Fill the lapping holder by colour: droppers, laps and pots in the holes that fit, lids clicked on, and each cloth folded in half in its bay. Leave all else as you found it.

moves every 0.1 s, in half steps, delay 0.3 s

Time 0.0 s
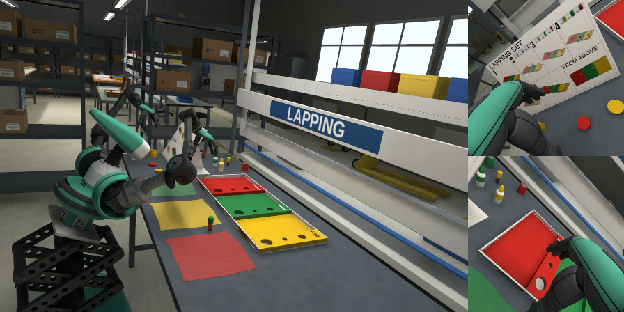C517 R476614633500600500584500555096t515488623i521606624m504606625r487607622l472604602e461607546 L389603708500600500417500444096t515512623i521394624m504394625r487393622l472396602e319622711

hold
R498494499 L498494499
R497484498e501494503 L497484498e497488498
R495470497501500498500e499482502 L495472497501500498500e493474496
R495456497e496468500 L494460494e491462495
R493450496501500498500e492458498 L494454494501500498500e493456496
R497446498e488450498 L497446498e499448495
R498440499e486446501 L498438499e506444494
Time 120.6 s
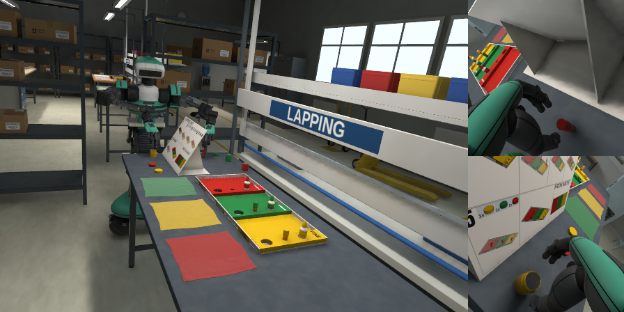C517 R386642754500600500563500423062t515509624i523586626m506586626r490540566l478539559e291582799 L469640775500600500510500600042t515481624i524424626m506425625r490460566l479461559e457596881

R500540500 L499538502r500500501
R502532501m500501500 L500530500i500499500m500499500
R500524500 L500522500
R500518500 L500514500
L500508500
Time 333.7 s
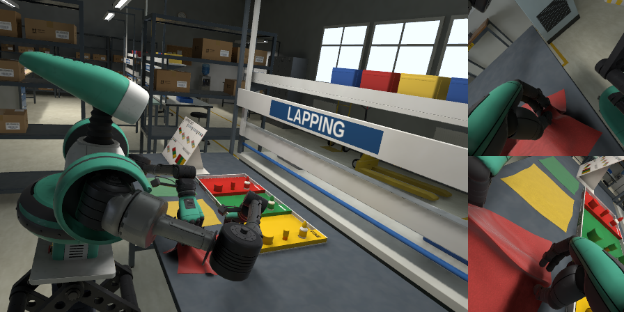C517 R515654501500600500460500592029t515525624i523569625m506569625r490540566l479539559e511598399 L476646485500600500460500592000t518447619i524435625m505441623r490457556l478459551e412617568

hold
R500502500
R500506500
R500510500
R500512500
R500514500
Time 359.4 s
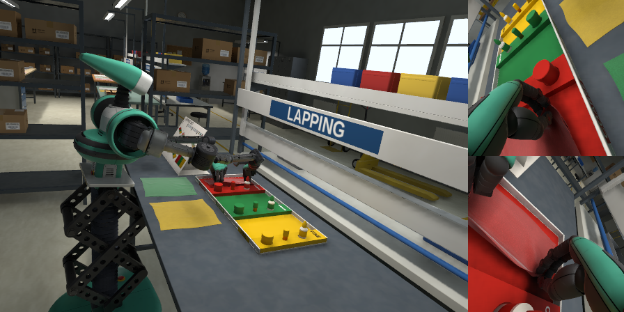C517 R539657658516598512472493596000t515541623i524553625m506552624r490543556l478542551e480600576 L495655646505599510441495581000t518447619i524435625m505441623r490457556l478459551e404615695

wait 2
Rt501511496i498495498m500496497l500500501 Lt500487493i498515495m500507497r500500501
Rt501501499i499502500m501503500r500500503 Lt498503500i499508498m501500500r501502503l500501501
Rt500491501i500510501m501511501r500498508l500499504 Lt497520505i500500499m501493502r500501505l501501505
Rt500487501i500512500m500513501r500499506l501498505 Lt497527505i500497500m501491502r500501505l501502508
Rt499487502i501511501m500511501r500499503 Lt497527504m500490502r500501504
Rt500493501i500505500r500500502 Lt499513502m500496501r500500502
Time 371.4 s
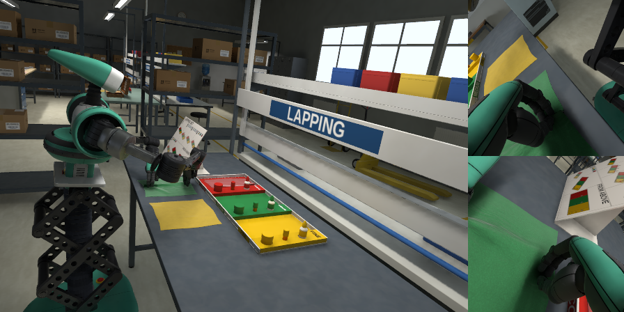C517 R458661643499600501466498594005t516539622i523559624m506558624r490540565l479539559e452604540 L413660628501600498466502594000t517456620i523442624m506446622r490460560l479460554e341623703

Rt499485505i501505502m501509504r500500499l501500500 Li498513496m500508497
Rt499484505i501506502m501510504r499501503l499500503 Lt500490496i498510497m499505498r499499499l500499499
Ri501508502 Lt499495498i499507498m500503499l500499499
R499500502t499492502i501508502 L499500502t499499500i500505499m500501500r500499499
R500500500t499494502i501506502m500503501r500500502l501500501 Lt499501501i500504499m500500501r500498499
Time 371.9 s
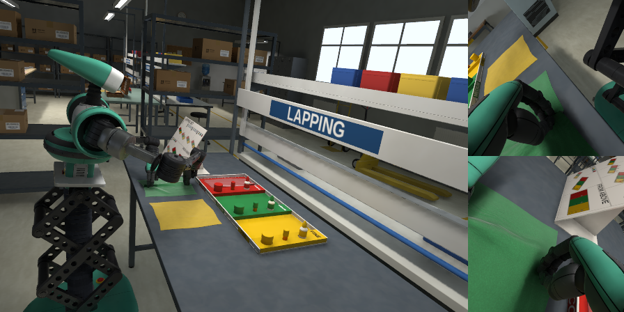C517 R458661643499600501466498594002t516540622i523556624m506557624r490540563l479539557e452604540 L413660628501600498466502594000t517456621i523443625m506447623r490459557l479460552e341623703

R500496500498500499500m500503501l501500501 L502498501t498503502i500502500m500499501r500499500l500500501
R500494500t499496501 L500494500502500501500t498503502r500500502l500500502
R500490500m499500500 L500492500t499503501r500501503l501501503
R500486500t500501500i499497499m500499500 L500488500502500501500r500501504l501501503
R500484500498500499500 L500488500m500500501r500501504l501501503
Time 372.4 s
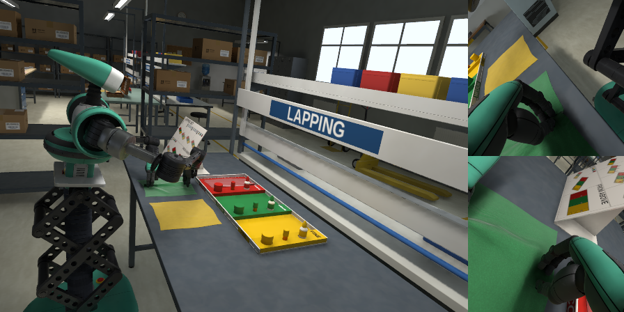C517 R458660643500600501466499594017t515531625i524565627m507562626r490540566l479539560e452603540 L413659628500600498466502594000t516460623i523444625m506446624r490458557l478459552e342623703

R499488502 L500488500503500499500t500506501i500494500m500493501r500503504l501502504
R499492502 L502492501r500502504
R500496500i500499500 Lr500501503l500501503
hold
Lr500499502
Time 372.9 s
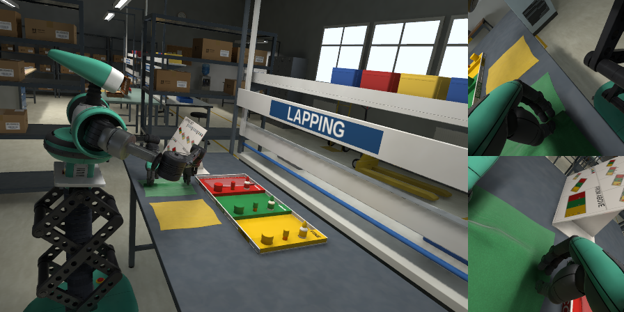C517 R458657643500600500466500594014t515532625i523562626m506561626r490540566l479539560e453602540 L413657629500600500466500594009t515465624i523441625m506441625r490461563l479461557e343622704

Rt500496500i500504500m500504500 Ll500499501
Rt500491500i500509500m500510500 L500498500
R499498502t500486500i500514500m500514500 L500496500
R497496501m500511500 L500492500
R497494501 L500492500
R498494499 L500490500
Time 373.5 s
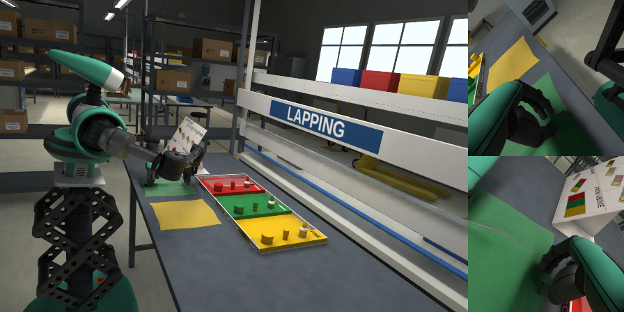C517 R458657643500600500466500594025t515527625i523567626m507567626r490540566l479539560e453602540 L413656629500600500466500594013t515467625i523439625m506439625r490460566l479461559e343622704

R499494502 L498490499
R499494502 L498488499
R497494501 L500488500
R497494501 L500488500
R497494501 L501490498
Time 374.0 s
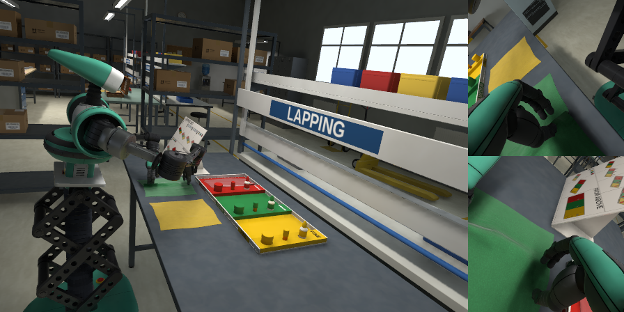C517 R458656643500600500466500594043t515518625i523576626m507576626r490540566l479539560e453602540 L413654629500600500466500594013t515467625i523439625m506439625r490460566l479461559e344621704

R499494502 L501490498
R500494500 L500492500
R500496500 L500494500
L500496500
hold
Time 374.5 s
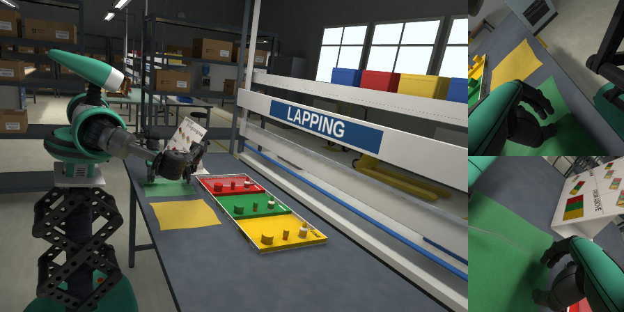C517 R458654643500600500466500594043t515518625i523576626m507576626r490540566l479539560e453601540 L414651628500600500466500594013t515467625i523439625m506439625r490460566l479461559e345621704

hold
hold
L499502497t500505500i500496500m500495500
L499504497t500508500i500493500m500492500
L500508496
L501510494
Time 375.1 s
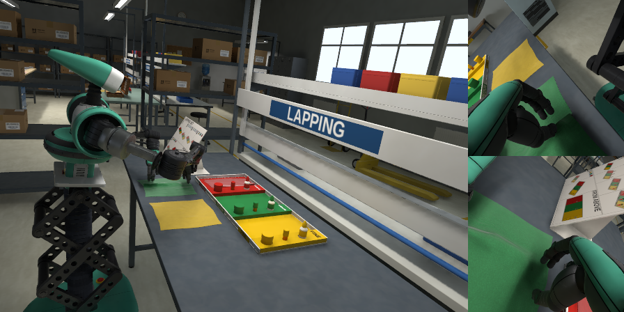C517 R458654643500600500466500594043t515518625i523576626m507576626r490540566l479539560e453601540 L414651628500600500466500594015t515468625i523438625m506438625r490460566l479461559e345621704

L502514492499500502500m500499500
L499516493
R500498500 L500518496
L499520497
L500518500
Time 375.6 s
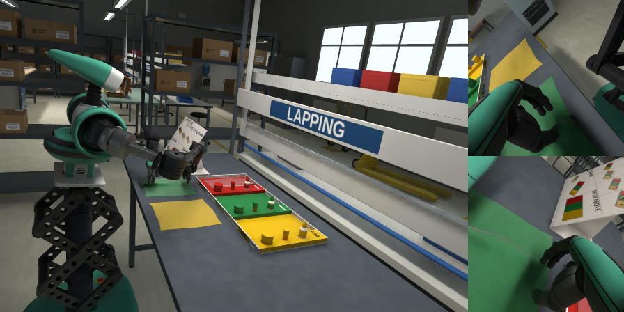C517 R458654643500600500466500594043t515518625i523576626m507576626r490540566l479539560e453601540 L414654627500600500466500594028t515475624i523432625m506431625r490460566l479461559e345622703

L500514500
L500510500
L498508499
hold
L500500500
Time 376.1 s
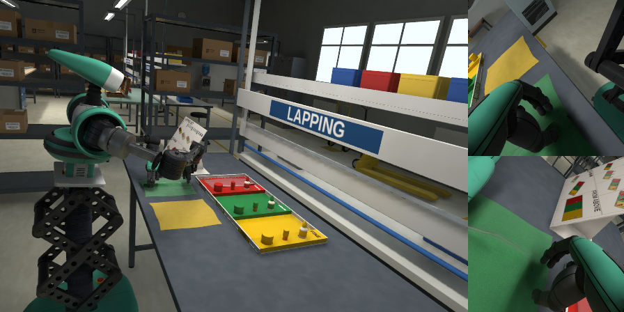C517 R458654643500600500466500594043t515518625i523576626m507576626r490540566l479539560e453601540 L414658627499600500466500594028t515475624i523432625m506431625r490460566l479461559e344623702

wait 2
L500500500
L500504500
L500506500
L500506500
L500506500
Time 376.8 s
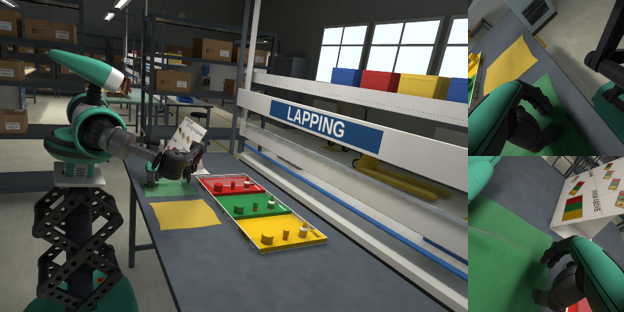C517 R458654643500600500466500594043t515518625i523576626m507576626r490540566l479539560e453601540 L414659627500600500466500594028t515475624i523432625m506431625r490460566l479461559e344624702

L498506499
L498508499t499500500
hold
R500500500 L500506500
Li501499501
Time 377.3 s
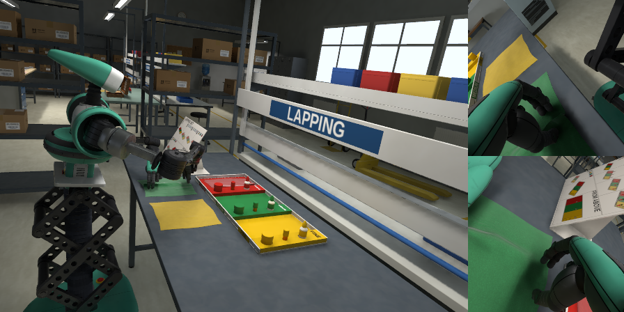C517 R457654643500600500466500594043t515518625i523576626m507576626r490540566l479539560e453601540 L414660626500600500466500594029t515475624i523432625m506432625r490460566l479461559e344624702

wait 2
Lt499499500
L497504501
hold
Li500498500
hold
Lt499496500i500503500m500502500
L500506500t500495500i500504500m500505500
Lt500494500i500505500
Lt500498500i500506500m500505500
Li500506500m500505500
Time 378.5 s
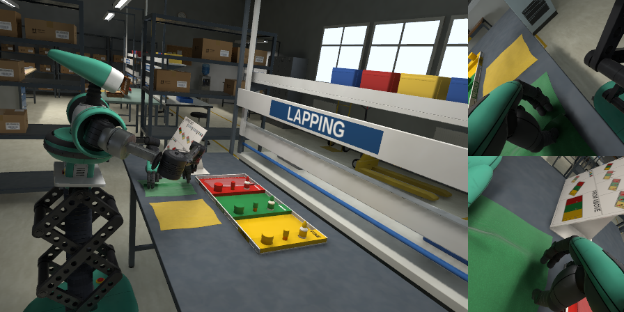C517 R457654643500600500466500594043t515518625i523576626m507576626r490540566l479539560e453601540 L414660627500600500466500594027t515475625i524433626m506433625r490460566l479461559e344624702

Lt500499499i500506500m500505500
L498504499i500507499m500505500
Li500504499m500505500
L498506503i500502499m500505500
L498506503m500505500
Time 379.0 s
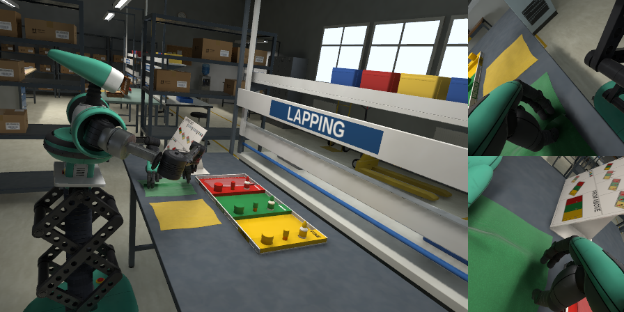C517 R458654643500600500466500594043t515518625i523576626m507576626r490540566l479539560e453601540 L414660626500600499466500594019t515474624i524439626m506441625r490460566l479461559e344624702

Lm500505500
Lm500506500
Lt500495499i499502499m500502498
L498508503t500488498i499505499m500505497r500500498l500500498
L498508503502500501500t501483496i498508498m499507496r500500497
Lt501485496l501500497
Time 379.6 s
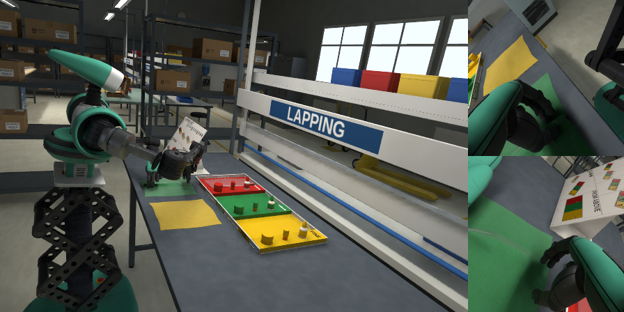C517 R458654643500600500466500594043t515518625i523576626m507576626r490540566l479539560e453601540 L414659626500600499466501594014t515473624i524441625m506447626r490460566l479461559e344624702

L498506503t501488496i499509497m499506497r500500497
Li499507498m500507497r500500497l501499498
Li499507498l501499498
Lr500500497l500500498
L498506503t500489497i499508498m499508497l500500498
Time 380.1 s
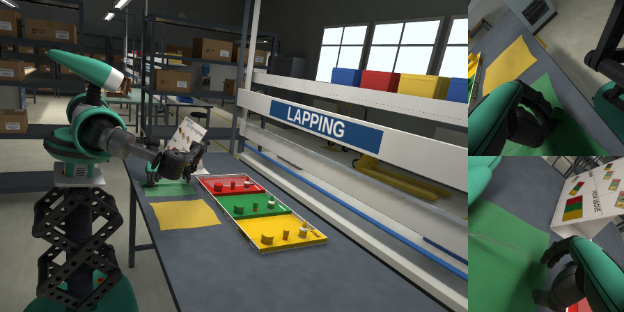C517 R457654643500600500466500594043t515518625i523576626m507576626r490540566l479539560e453601540 L414660626500600500466500594000t517461622i523445624m505450624r490460562l479461556e344624702

Lr500500497l500500498
Li499508497m499508496l500499498
L498508503t500487496i498509497m499509496r500499498l500499498
hold
Ll500499499
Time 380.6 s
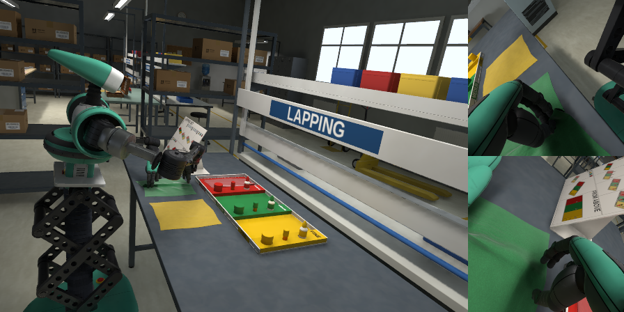C517 R458654643500600500466500594043t515518625i523576626m507576626r490540566l479539560e453601540 L414660626500600499466500594000t517462623i523446625m506451625r491460558l479460553e344624702

Lt500486495m499510495r499499499
Li499509497
L500506504r499499499
L500504504r500498499
L498502503
L499496502
L499490502
L500484500t500485494
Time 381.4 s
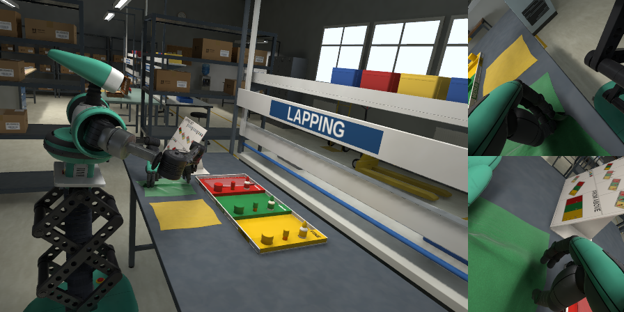C517 R458654643500600500466500594043t515518625i523576626m507576626r490540566l479539560e453601540 L414660626500600500466500594000t517463624i524447626m505452625r490457556l478458551e344624702

L500482500
L502480501
L502480501
L500482500
L500482500
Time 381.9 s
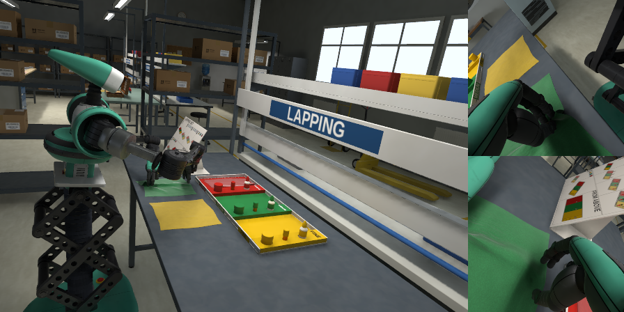C517 R458654644500600500466500594043t515518625i523576626m507576626r490540566l479539560e453601540 L414657627500600500466500594000t517463624i524448625m505452625r490457556l478458551e345623702

L500482500
L501482498
L501484498
L500488500
L500490500
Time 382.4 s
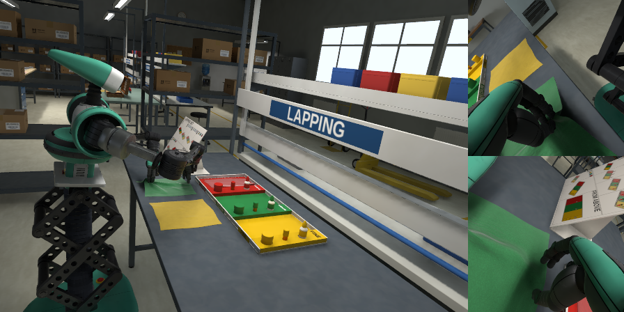C517 R458654643500600500466500594043t515518625i523576626m507576626r490540566l479539560e453601540 L414652627500600500466500594000t516462623i524449625m505453625r490457556l478458551e346622703

hold
Li498507497
hold
hold
R497502501
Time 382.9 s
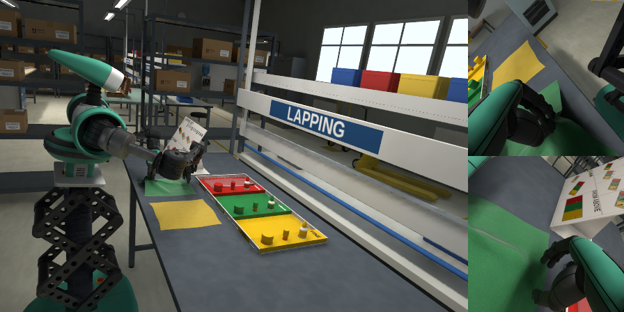C517 R458654643500600500466500594043t515518625i523576626m507576626r490540566l479539560e453601540 L414650627500600500466500594000t516462623i524449625m505453625r490457556l478458551e347621703

R496504500
R494508499
R494510499
R493514501
R493514501
R496514500
R497514501
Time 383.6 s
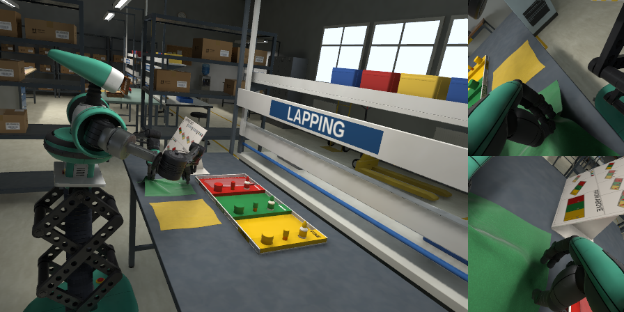C517 R457655643500600500466500594043t515518625i523576626m507576626r490540566l479539560e453602540 L414650627500600500466500594000t516462623i524449625m505453625r490457556l478458551e347621703

R500512500
R500508500
hold
hold
hold
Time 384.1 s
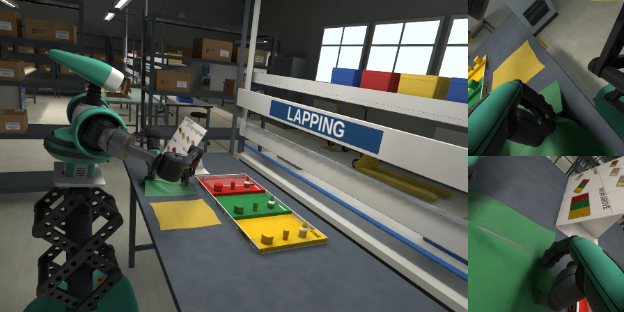C517 R456659644500600500466500594043t515518625i523576626m507576626r490540566l479539560e452603540 L414650627500600500466500594000t516462623i524449625m505453625r490457556l478458551e347621703

R500500500
R500502500
R500506500
R500506500
R500506500
R500506500
hold
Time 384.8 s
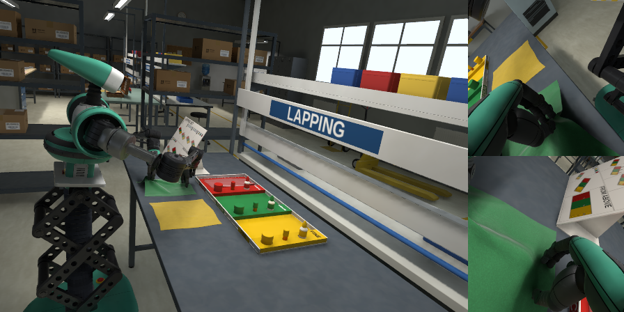C517 R456660644500600500466500594043t515518625i523576626m507576625r490540566l479539560e452604541 L414650627500600500466500594000t516462623i524449625m505453625r490457556l478458551e347621703

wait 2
R498508499t501500499m499501500
Ri500501500
R500506500
Rm500502500
hold
Ri501502500
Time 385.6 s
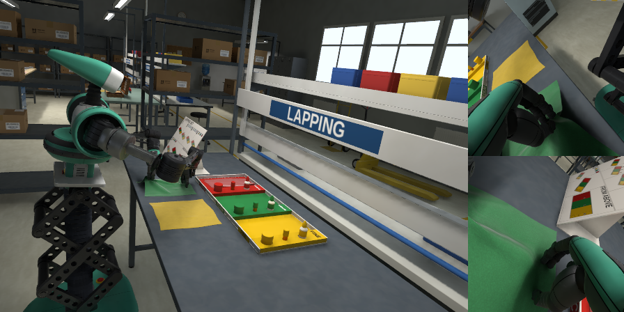C517 R456660644500600500466500594044t515517624i523575625m506575625r490540566l479539560e452604541 L414650627500600500466500594000t516462623i524449625m505453625r490457556l478458551e347621703

Rt501501501m500501501
Rm500501501
Rt500503501i500498500m500499501
Rt500505500i500495500m500495500
Rt500506500
R499508497i500495500m500495500
Rt500502500i500495500m500495500
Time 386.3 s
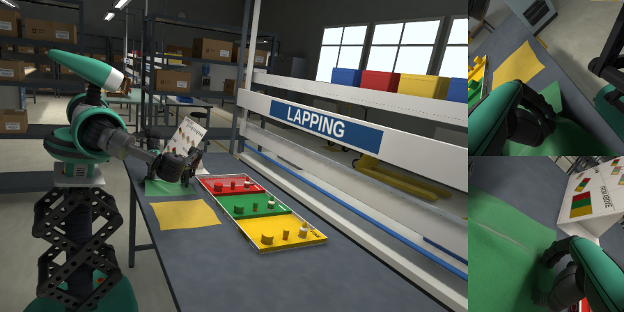C517 R456660644500600500466500594043t515517625i524574625m506576625r490540566l479539560e452604541 L414650627500600500466500594000t516462623i524449625m505453625r490457556l478458551e347621703

Ri500495500m500495500
Ri500495500m500494500
Ri500495500m500499499
R499508497i500495500
Ri500495500
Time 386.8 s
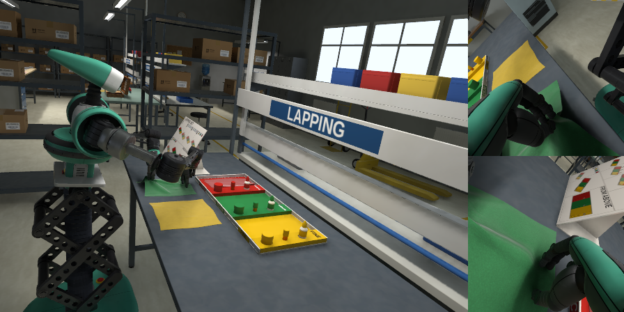C517 R456660644500600500466500594038t515517625i524567625m506572626r490540566l479539560e452604541 L414650627500600500466500594000t516462623i524449625m505453625r490457556l478458551e347621703

Ri499495500
Ri499494500
Rt500505499i499498499
Rt501511498i499495498m500497499r500500499l500500499
Rt501517497i499492497m500493499r500500497l500500497 L500498500502500501500
Rt502519496i499490497m500492498l501500497
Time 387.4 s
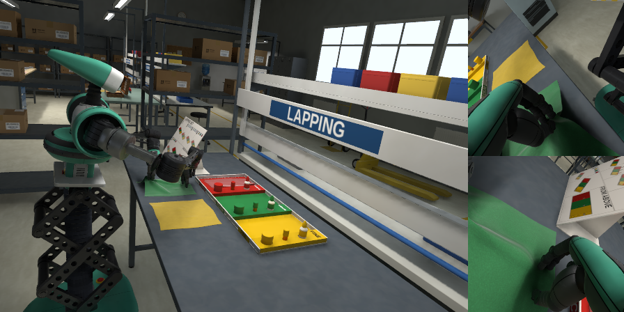C517 R456660644500600500466500594034t515517625i524561626m506572625r490540566l479539560e452604541 L414650627500600500466500594000t516462623i524449625m505453625r490457556l478458551e347621703

Rt501514497i499490497m500494499r500500497
Rt501509498i499491498m500495499r500500497l501501497
R502506497m500496499
Rt500504499i499494499m500496499r500500497
Rt500505499i499493499m500496500r500500497l500500498
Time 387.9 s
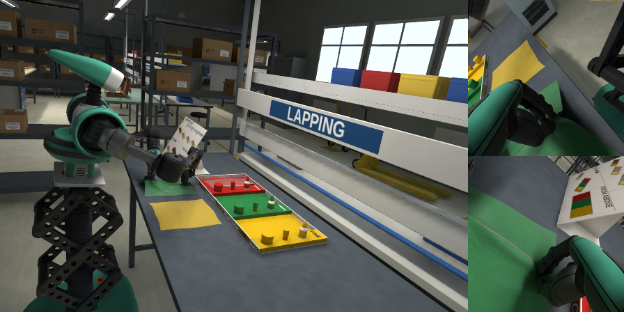C517 R455661644500600500466500594008t516537621i523555624m506564623r490540563l479539557e452604541 L414649627499600501466499594000t516462623i524449625m505453625r490457556l478458551e347621703

R500508496i498493498l500500498
Rt500506499i498492498m500497500r500501497l500500498
Rt500508498i498491498m500497500l500501498
Rm500497500
Rt501509497i498490497m500497500r500501499
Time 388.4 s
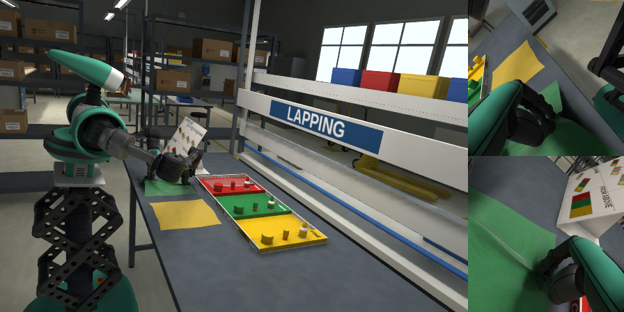C517 R456661644500600500466500594000t516539621i523551625m506558623r490540559l479540553e452604541 L414649627499600501466499594000t516462623i524449625m505453625r490457556l478458551e347621703

Rt502509497m500497499l500501499
Ri498491496m500497499r500501499
Rt502509497r499501499
Ri498492497m500498500
hold
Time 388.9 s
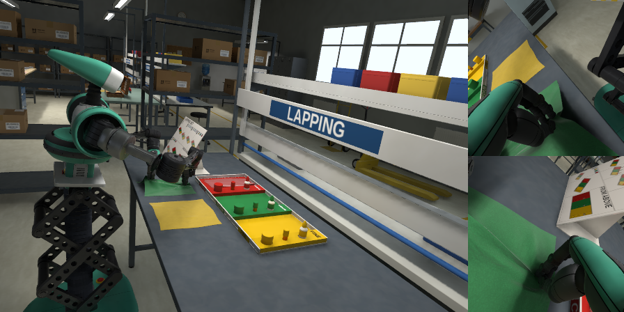C517 R455661644500600500466500594000t515543621i523547625m506554622r490542557l478542551e452604541 L414649627499600501466499594000t516462623i524449625m505453625r490457556l478458551e347621703

Rr500501500
Rt502508498m499497499
hold
Rt502509497
R499504495m500497499
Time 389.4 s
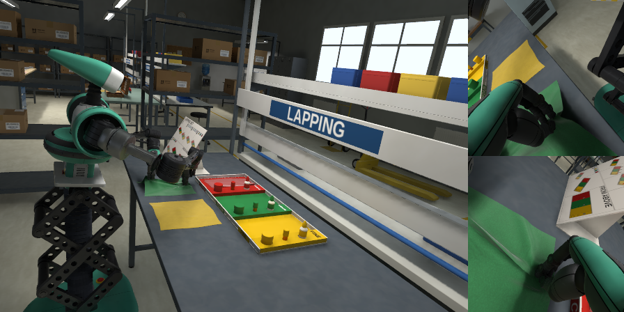C517 R456661644500600501466500594000t514544622i524547625m505552623r490543556l478542551e452604541 L414649627499600501466499594000t516462623i524449625m505453625r490457556l478458551e348621703

R499500495t503509497
R500496496m500497499
R500490496 L500500500
R502484497
R501482498t503509497m500497499 L500500500
R501482498
R499486497
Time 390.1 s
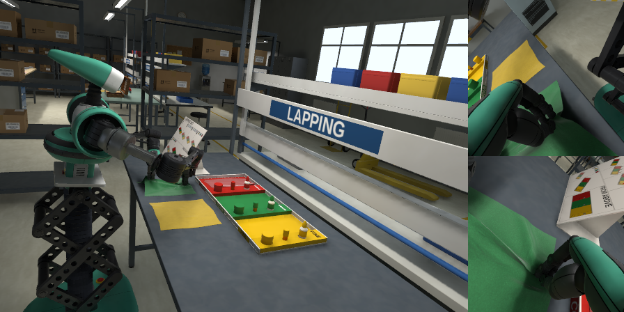C517 R456659643500600500466500594000t514545622i524547625m506551623r490543556l478542551e452604540 L414649627499600501466499594000t516462623i524449625m505453625r490457556l478458551e347621703

R501490498t502509496m500496498
R501492498
Ri497496497
hold
hold
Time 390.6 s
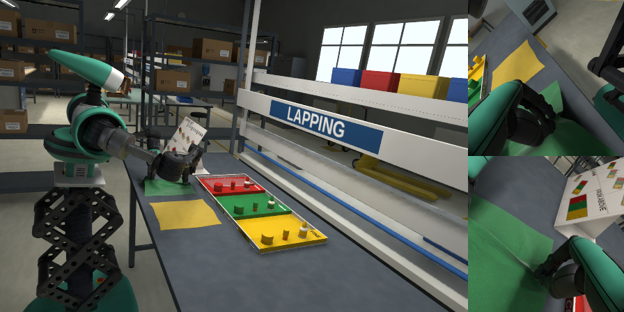C517 R456656643500600500466500594000t514545622i524547625m506552623r490543556l478542551e452602539 L414650627499600501466499594000t516462623i524449625m505453625r490457556l478458551e348621703

R500498500t502505498i498497499m500498499r500500501l500500501
R500496500t501493501i501507501m500507501r500498503l501498503
R501494498t500481502i502516501m500516502r500499505l501497505
R499492497t500477503i501519501m500517502r500498507l501498507
R499492497t500483502i500515500m500512501r500499506
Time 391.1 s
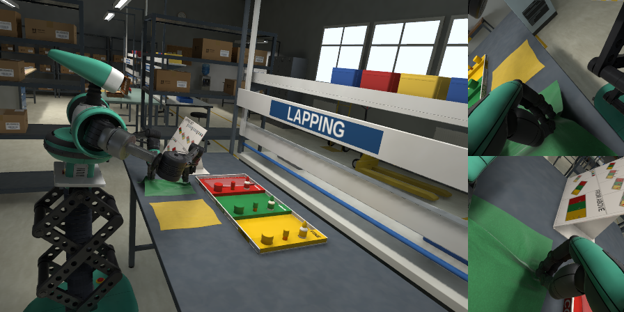C517 R456656643500600500466500594000t514546621i523550625m506552624r490543557l478542551e452602539 L414650627499600501466499594000t516462623i524449625m505453625r490457556l478458551e348621703

R501492498r500499504
R501492498r500500502l500500502
hold
R498496499r500500501
Rt500501500
